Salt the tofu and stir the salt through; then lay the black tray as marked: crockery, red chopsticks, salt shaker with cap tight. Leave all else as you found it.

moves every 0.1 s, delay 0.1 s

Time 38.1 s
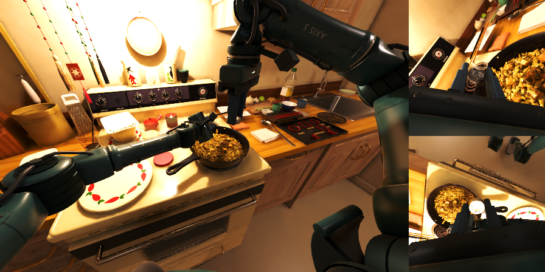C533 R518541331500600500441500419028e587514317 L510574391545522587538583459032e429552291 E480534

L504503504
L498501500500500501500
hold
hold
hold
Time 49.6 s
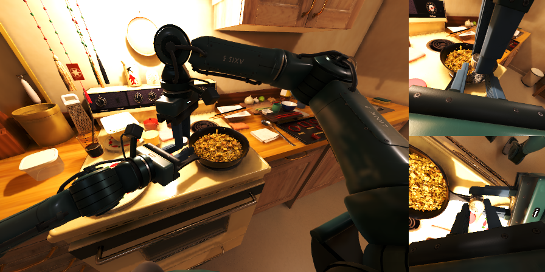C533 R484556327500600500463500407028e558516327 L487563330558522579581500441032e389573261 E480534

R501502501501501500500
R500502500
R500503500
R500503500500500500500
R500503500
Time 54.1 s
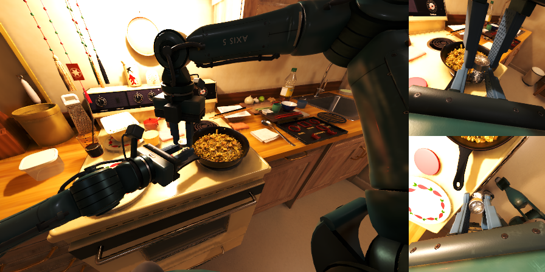C533 R484557328500600499593500463028e559494315 L487563330557523579581500441032e388573261 E480534

R499501500500546501500
R499501500499538501500
R499501500499531501500
R499501500500525500500
R499501500500522500500
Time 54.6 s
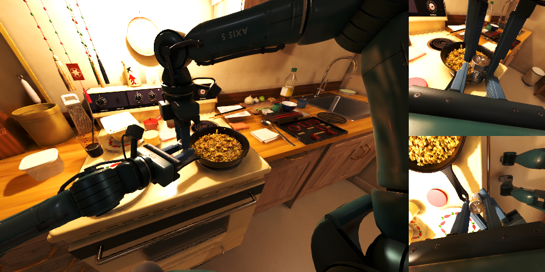C533 R484558328499600499550500413028e557489311 L487564330557523579581500441032e388573261 E480534

R499501500500519501500
R499501500500518501500
R500501499500518500500
R499501499500518500500
R499501500500517501500
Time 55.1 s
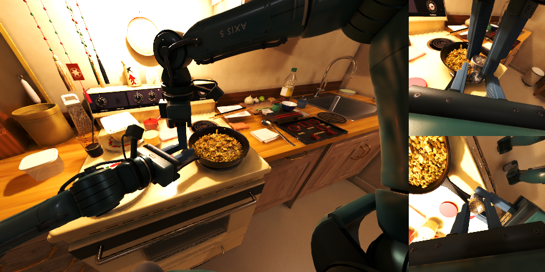C533 R484558328500600500510500401028e556486308 L487564330557523579581500441032e388573261 E480534

R499501500500516501500
R499501500500516500500
R499501499499515500500
R500500500500498500500 L500500500500500500500
hold
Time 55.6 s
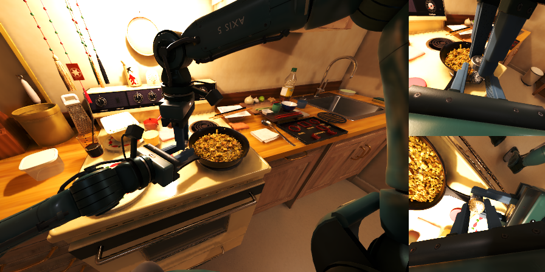C533 R484558327499600499484499401028e554483305 L487563330558523578580500440032e388573261 E480534

hold
hold
hold
R500500500500502500500e501502502
R500500500500506500500e498497496
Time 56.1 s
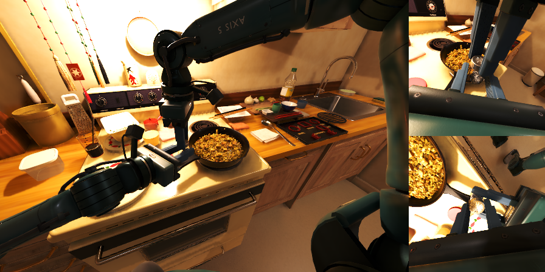C533 R484558327499600500490500401028e554483305 L487563330558523579581500441031e389573261 E480534

R500500500500509500500e493490488
R499499500500509500500e490487484
R500499500501506500500
R500500501501503500500
hold
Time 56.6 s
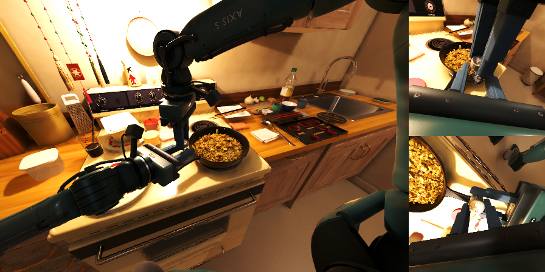C533 R484558327499600500479500402028e551479300 L487563330559523578580500440031e388572261 E480534

hold
L499500499500499500515
hold
hold
hold
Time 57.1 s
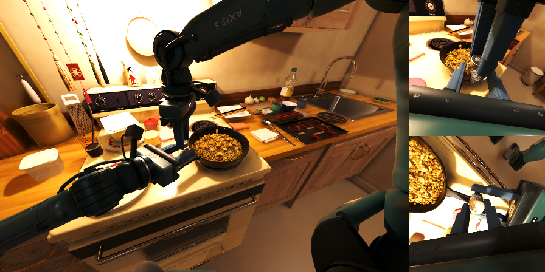C533 R484558328499600500478500403028e551479300 L487564330558523578580500440041e388573261 E480534

R500498499 L500501500
R502491500 L497509496
R505484501500498500500 L491517491
R515489504500492500500 L478516489497496501500
R526499508500485500500 L467511490494492501496
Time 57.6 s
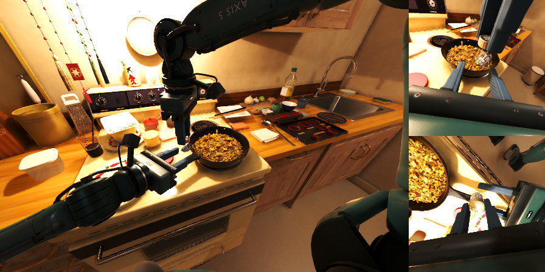C533 R486553328499600500480500402028e553478299 L484568327557523579581500441046e387575257 E480534

R533506510500481500500 L458507492492489501500
R534508510500481499500e536518514 L452504493491487501496e478482474
R534508510500481499500e540526518 L450502492490486502500
R534508511500481499500e539527514 L450501493490486502497
R535508510500481499500e537528511 L450502493490486502500
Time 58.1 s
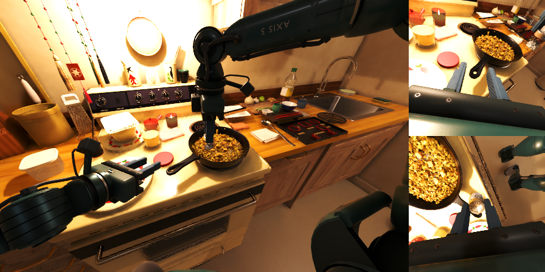C533 R503557334500600500515500401028e571486305 L460571323538538584592494461037e376569243 E480534

R535508510500481500500e536530508 L448502492490486501500
R535508510500482500500e535530505 L448501491490486501500
R534508511501482499500e532530503 L450501491490486502495
R534508511501481499500 L450502491490486502500
R534508511500481499500 L449502491490485502500
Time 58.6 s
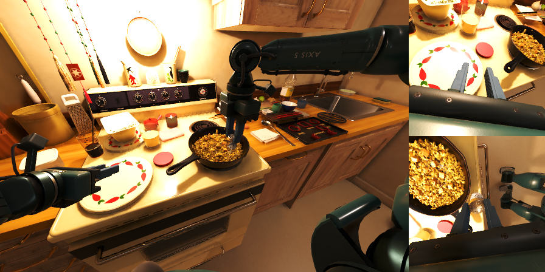C533 R522561339500600500549500413028e590503309 L432572318514555583599492488032e368557227 E480534

R534507510500481500500 L449502490490485502497
R532507509500483500500 L450502490490486502495
R520505506500489499500 L450502490489486502500
R507502502 L449501490489486501497
L449501490490486501500
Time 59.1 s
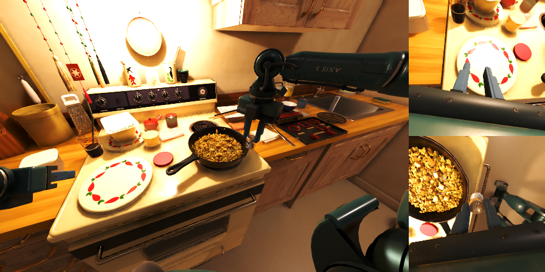C533 R537564344500600500571500429028e602513305 L404573313491570571599496516024e366550215 E480534

L453501490491487502500
L472500493494492501500
L490500498
hold
hold
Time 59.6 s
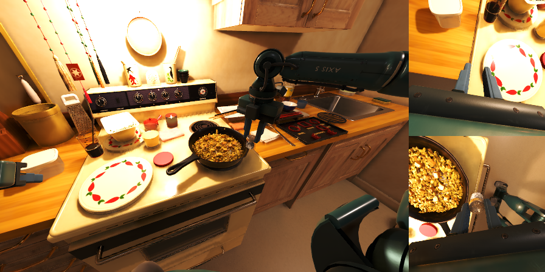C533 R537564344501600500571499429028e602513305 L388573310480577561595500531024e366548211 E480534

hold
hold
E508502
E532506
E565513
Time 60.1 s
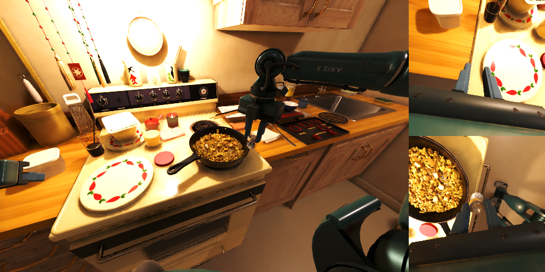C534 R539564343501600500569499428028e603512304 L390573312481577561596500529024e366548213 E481534

E596519
E614523
E614523
E596519
R500500500501500500500 E564513
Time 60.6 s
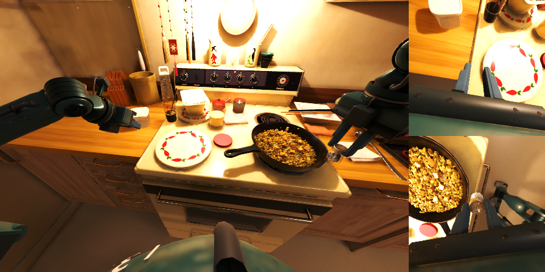C540 R589562310501600499525499403028e626510244 L445571356514577562598500478024e375546282 E511540

hold
L500500499
hold
hold
hold
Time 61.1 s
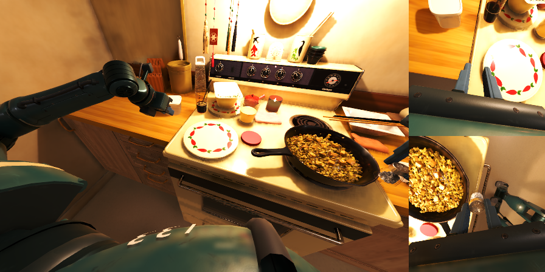C541 R601562294501600500508500400028e626510223 L466571363524577559593500462024e385545302 E520542

hold
hold
hold
B500498500
B500496500
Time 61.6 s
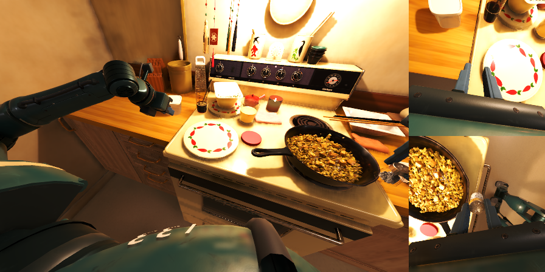C542 R601562294501600500508500400028e626510222 L466571363524577559593500462024e385545302 E520542

B501495500
B501494500
B501492500
B501490500
B501489500
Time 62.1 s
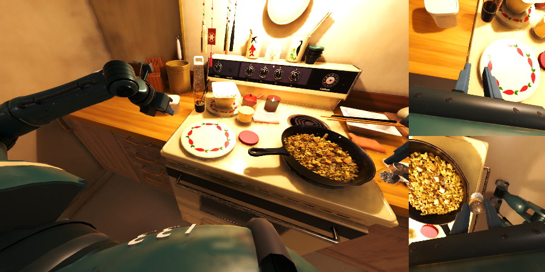C542 R601561294501600500508500400028e626510222 L466571363524577559593500462024e385545302 E520542

B501488500
B501487500
B501485500
B501483500
B502481500
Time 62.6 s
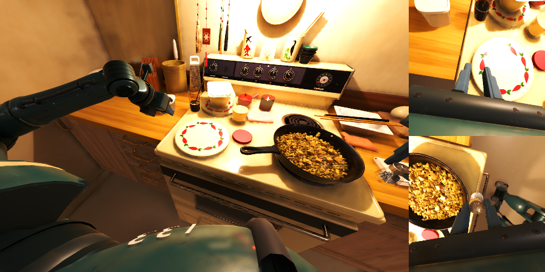C542 R601561294501600500508500400028e626510222 L466571363524577559593500462024e385545302 E520542

B502481500
B502480499
B502478499
B502477500
B502476500
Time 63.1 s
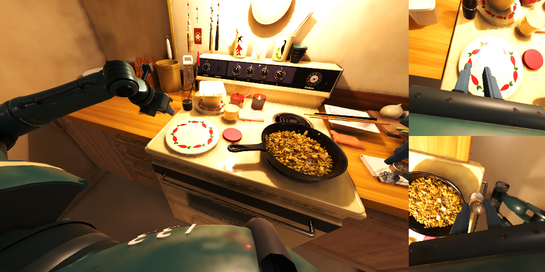C542 R601561294501600500508500400028e625510223 L466571363524577559593500462024e384545303 E520542

B502474500
B502473500
B503472500
B503471500
B503470500
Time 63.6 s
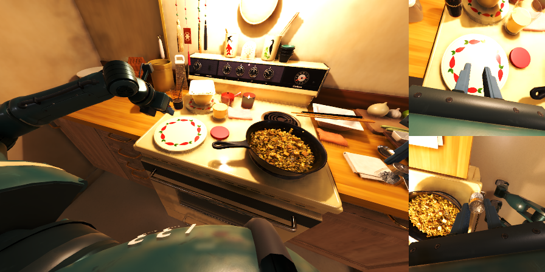C541 R601561294501600500508500400028e625510223 L466571363524577559593500462024e383545303 E520542

B503468500
B503468499
B503467499
B503466500
B503465500
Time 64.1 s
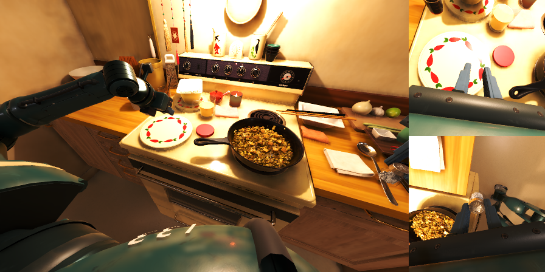C542 R601561294501600500508500400028e626510222 L466571363524577559593500462024e385545302 E520542

B503464500
B503464500
B504463500
B504462500
B503462499
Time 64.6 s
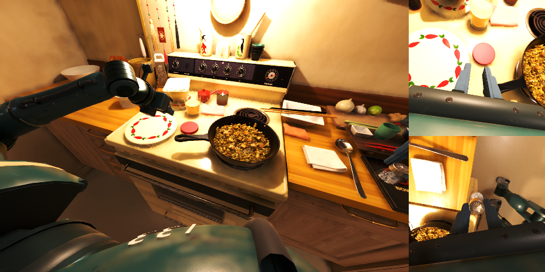C541 R601561294501600500508500400028e624510223 L466571363524577559593500462024e383545303 E520542

B503461499
B504461500
B504460500
B503460500
B503459500
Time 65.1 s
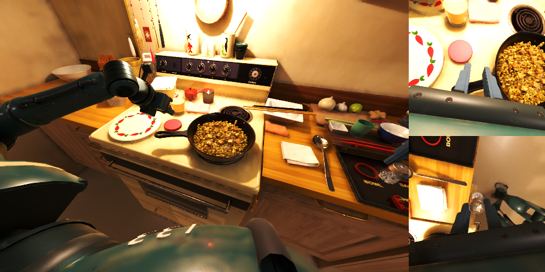C542 R601562294501600500508500400028e624510223 L466571363524577559593500462024e383545303 E520542

B504459500
B504459499
B504459499
L500500500 B504459500
B504459500
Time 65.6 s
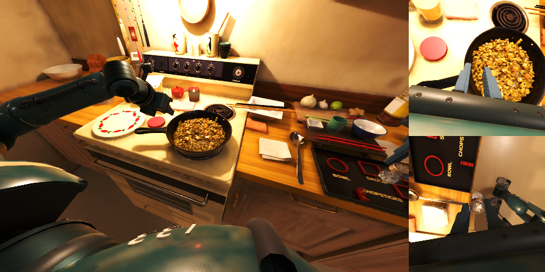C542 R601562294501600500508500400028e624510223 L466571363524577559593500462024e383545303 E520542

B504458500
B504458500
B504458500
B503460499
B503460499
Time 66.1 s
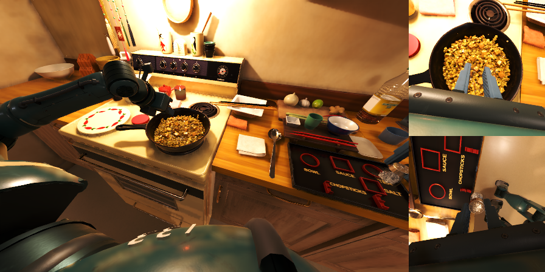C542 R601562294501600500508500400028e624510223 L466571363524577559593500462024e383545303 E520542

B504460500
B504460500
B504460500
B503460500
B503461500
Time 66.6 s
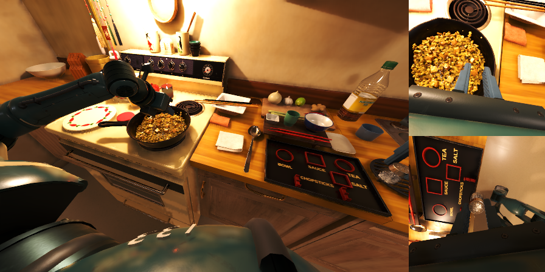C542 R601562294501600500508500400028e624510223 L466571363524577559593500462024e383545303 E520542

B503462499
B504463499
B504463500
B503463500
B503465500
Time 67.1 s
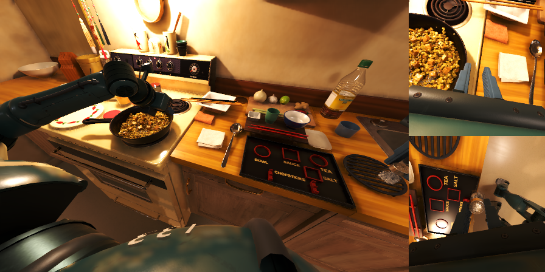C542 R601562294501600500508500400028e624510223 L466571363524577559593500462024e383545303 E520542

B503465500
B503466500
B503467500
B503469500
B503469499
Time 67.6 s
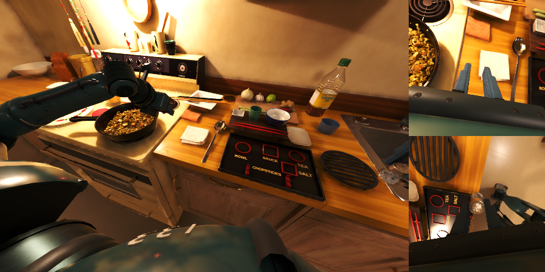C541 R601562294501600500508500400028e626510222 L466571363524577559593500462024e385545303 E520542

B503469499
B503471500
B503472500
B502474500
B502475500
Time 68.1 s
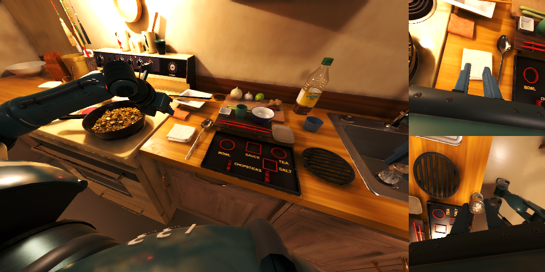C542 R601562294501600500508500400028e625510223 L466571363524577559593500462024e384545303 E520542

B502476500
B502477500
B502478500
B502479500
B502481500
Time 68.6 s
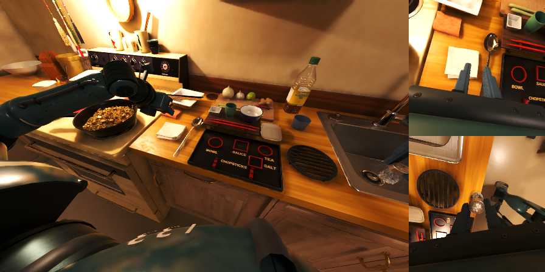C542 R601562294501600500508500400028e625510223 L466571363524577559593500462024e384545303 E520542

B502483500
B501484499
B501485499
B501486500
B501488500
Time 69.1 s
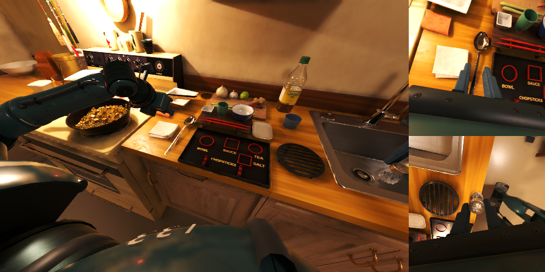C541 R601562294501600500508500400028e625510223 L466571364524577559593500462024e384545303 E520542

B501490500
B501492500
B501493500
B501494500
B500495500
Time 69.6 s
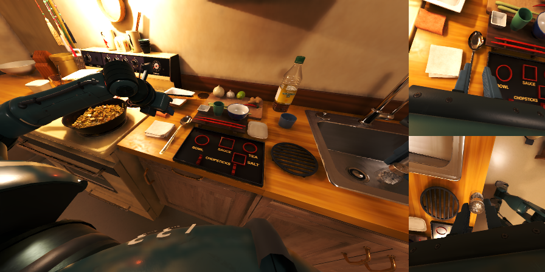C542 R601562294501600500508500400028e626510222 L466571363524577559593500462024e385545303 E520542

hold
B500499500
hold
hold
hold
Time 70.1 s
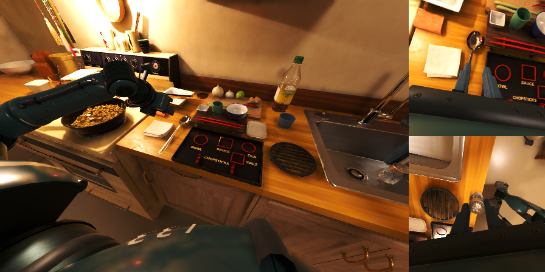C542 R601562294501600500508500400028e626510222 L466571363524577559593500462024e385545302 E520542

L502515510
L503530521
L504537526500501500500
L504535525
L504534523
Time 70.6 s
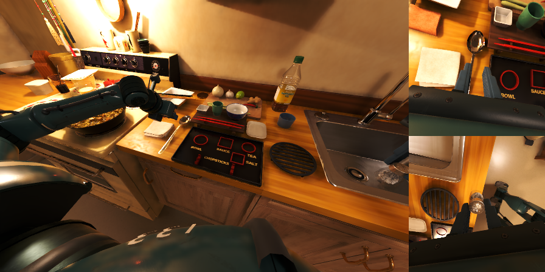C542 R601562294501600500508500400028e626510222 L467583372525577559592500462024e387549304 E520542

L504533520
L503530514
L503526509
L502514504
L500505501
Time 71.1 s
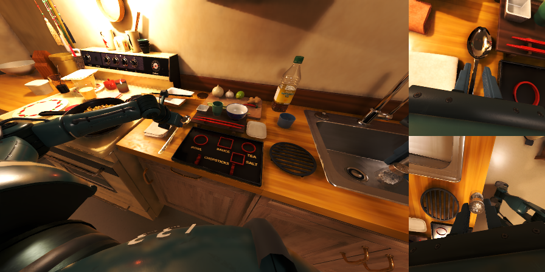C542 R601561294501600500508500400028e626510222 L469598380525577559592500461024e391556308 E520542

hold
hold
L500500500
L500502500
L500505501
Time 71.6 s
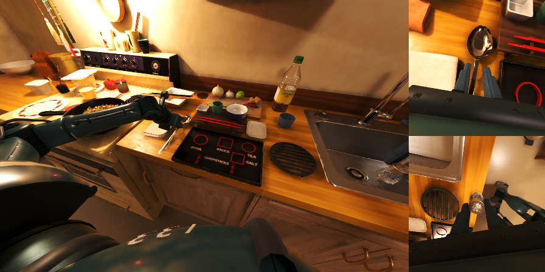C542 R601562294501600500508500400028e626510222 L469599380525577559592500461024e392556308 E520542

L500506501501501500500
L499506500
L499506500500500500500
L500505500
L500505500
